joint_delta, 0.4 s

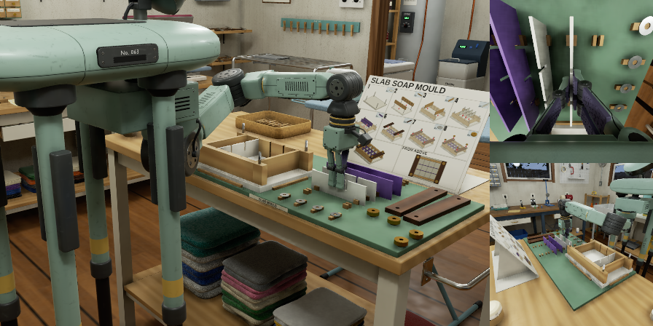R joints -26 104 77 114 72 95 5, 582 -238 898, 0 0 -100, -100 10 0, 3. Torso joints 584. Base. Camera -531 -917 1354, 71 64 -31, 67 -74 1

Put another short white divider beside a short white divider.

R496511484493484511498497 B500500500
